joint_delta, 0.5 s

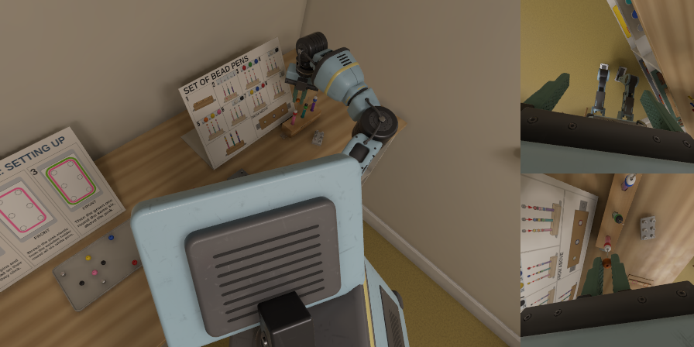R joints 108 131 -72 77 -81 98 -128, 63 -777 946, 1 0 -100, -97 23 -1, 14. L joints 152 38 -78 124 125 -100 92, 340 135 1044, 0 0 -100, 0 -100 0, 110. Torso joints 309. Base. Camera 216 66 1741, -4 -55 -83, -100 -5 8

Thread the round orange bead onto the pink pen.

R505501488505499491502487
